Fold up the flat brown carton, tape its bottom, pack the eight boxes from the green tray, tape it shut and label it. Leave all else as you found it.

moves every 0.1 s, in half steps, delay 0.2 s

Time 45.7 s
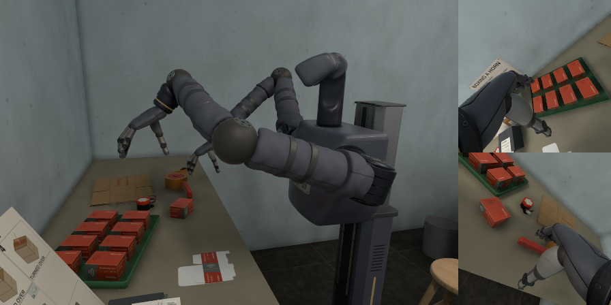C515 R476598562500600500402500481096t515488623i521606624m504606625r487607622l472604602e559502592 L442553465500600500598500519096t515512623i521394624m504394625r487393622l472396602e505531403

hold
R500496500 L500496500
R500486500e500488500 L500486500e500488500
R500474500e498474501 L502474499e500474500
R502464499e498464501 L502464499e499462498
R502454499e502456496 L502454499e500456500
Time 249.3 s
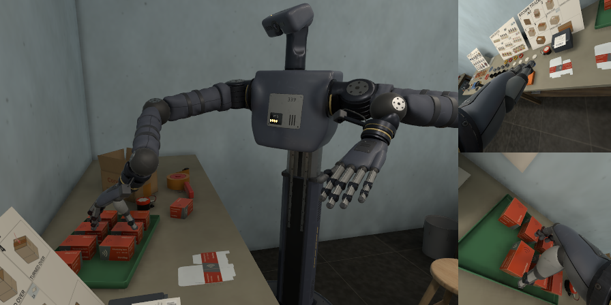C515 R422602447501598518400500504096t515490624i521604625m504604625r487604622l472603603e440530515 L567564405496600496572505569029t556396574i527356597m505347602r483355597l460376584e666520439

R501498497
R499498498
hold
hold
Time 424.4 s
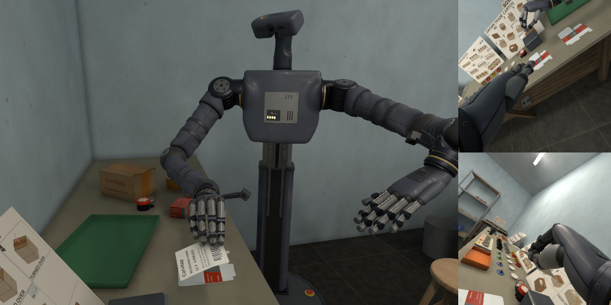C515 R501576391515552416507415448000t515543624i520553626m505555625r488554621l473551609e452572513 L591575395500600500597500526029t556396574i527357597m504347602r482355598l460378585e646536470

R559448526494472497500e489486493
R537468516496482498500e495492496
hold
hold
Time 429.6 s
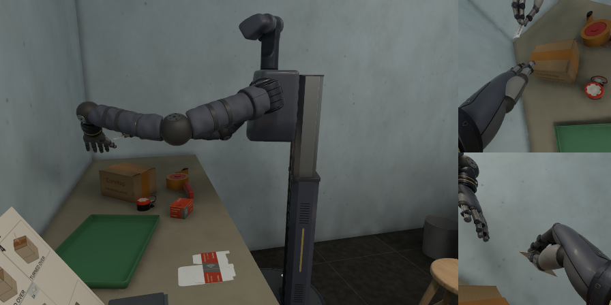C515 R391563579428542446465409476000t515542623i521552625m503555624r488554621l473551609e498579656 L386579523500600500528500404029t556396574i527357597m504347602r482355598l460378585e463538472

R529566451497478506500 L495526535499506503500
R515546475498488504500 L495516524499504503500
R505514493
hold
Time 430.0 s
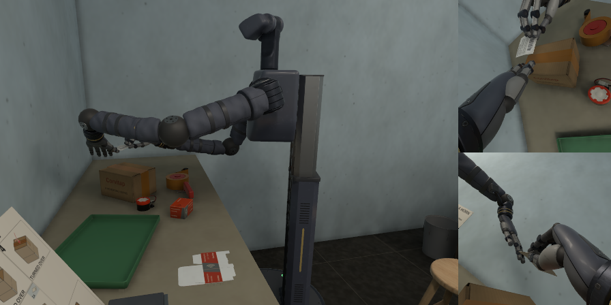C515 R399573566436538433474407473000t515542623i521552625m503555624r488554621l473551609e506590636 L385585530500600500524500403029t556396574i527357597m504347602r482355598l460378585e461540478

hold
hold
hold
hold
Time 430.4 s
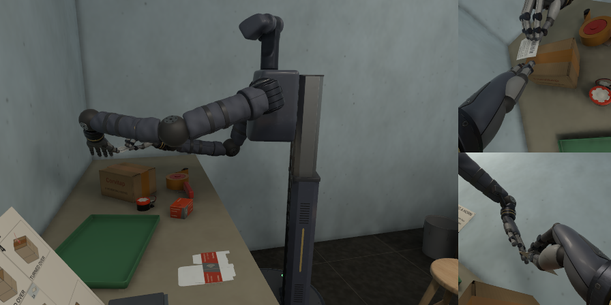C515 R399574566437538432474407473000t515542623i521552625m503555624r488554621l473551609e506590636 L385585530500600500523500403029t556396574i527357597m504347602r482355598l460378585e461540478

hold
L502498499
hold
hold
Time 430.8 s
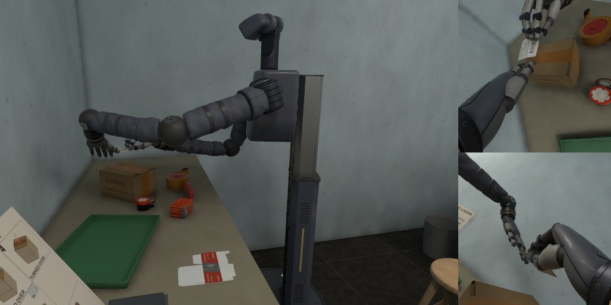C515 R399574566437538432474407473000t515542623i521552625m503555624r488554621l473551609e506590636 L385585530500600500524500403029t556396574i527357597m504347602r482355598l460378585e461540478

hold
R495526499500494500500 L503502510499496494500
R488550495500488500500 L507504519497492488500
R490552494500488500500 L507504524498492485500
R494544497 L507504524498492485500
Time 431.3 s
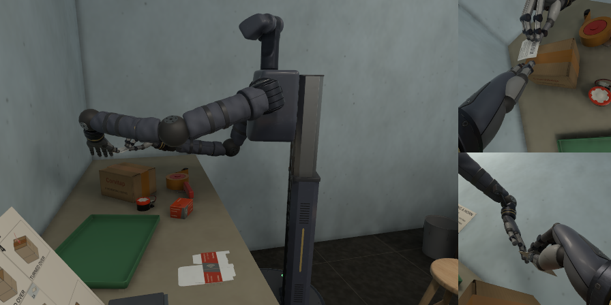C515 R398577566439538431475407472000t515542623i521552625m503555624r488554621l473551609e504590633 L386585531503600500526499403029t556396574i527357597m504347602r482355598l460378585e460540480

R497538499500498500500 L509504523496492486500
R500532500 L509502523496492486500
R500532500 L508504521497492488500
R500530500 L506508522497494488500
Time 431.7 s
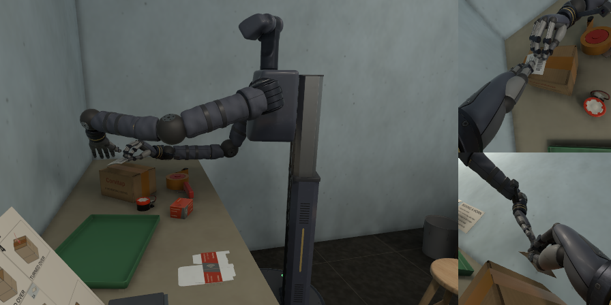C515 R397587565442537428477407471000t515542623i521552625m503555624r488554621l473551609e504590629 L388586536514599498531494405029t556396574i527357597m504347602r482355598l460378585e458539485

R500518500 L507518524499496491500
R500506500 L512528528
L513536527
L511534523
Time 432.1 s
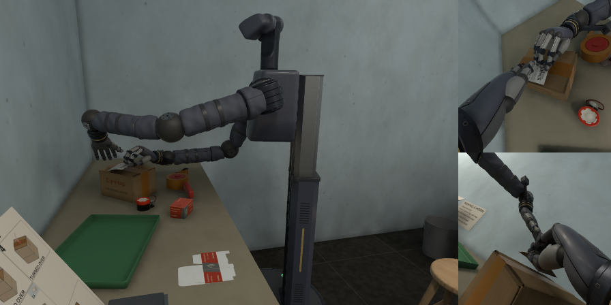C515 R397592565442537428476407471000t515542623i521552625m503555624r488554621l473551609e504590627 L390589541522598498534490407029t556396574i527357597m504347602r482355598l460378585e457541489

L506530515
L504528507
L502526503
L501524502e501502502
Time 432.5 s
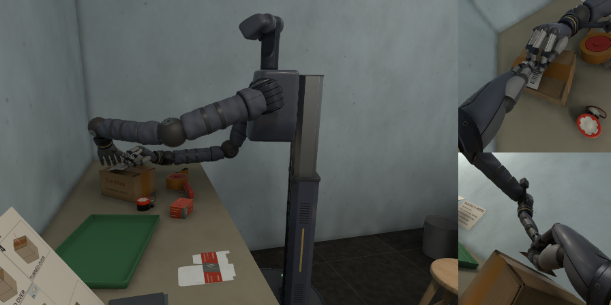C515 R397592565442538428476407471000t515542623i521552625m503554624r488554621l473551609e504590627 L392596545522598498534490407029t556396574i527357597m504347602r482355598l460378585e458544491

R501500497 L501522502e499500503
R501504497 L501518502e500504504
R501506497 L503520501r500501501e501508506
R501506497 L503520501t498500501r500501501
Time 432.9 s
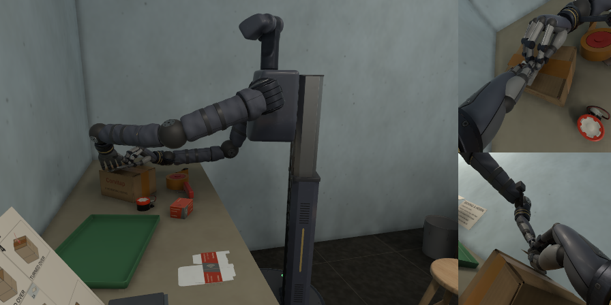C515 R397592565442538428476407471000t515542624i521552625m504553624r488553621l473551609e504590627 L392600546521598499534491406030t557396574i527357597m505346601r483355597l460378585e458545491

R499504498 L501518502m499502503r499501501
Lm499503504r499502502
Lm499504505
R498500501 Lt497499500m498503504
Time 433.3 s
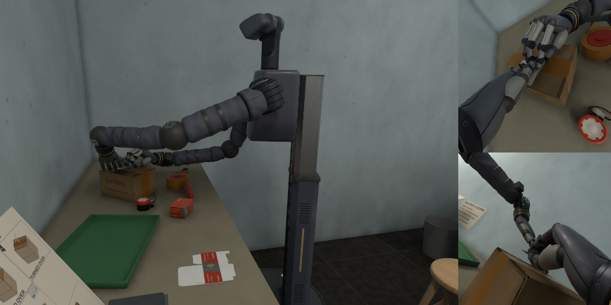C515 R397594565442538428476407471000t515542624i521552625m503553624r488553621l473551609e504590627 L392602546520598501535494406031t557397574i527357597m505344599r483353595l460378585e459546491

Lm498504505r498503503
Lm498504504
Rt500508498i499494498 Lt497499500r498504504
Rt500503499i500498499 Lm498505505
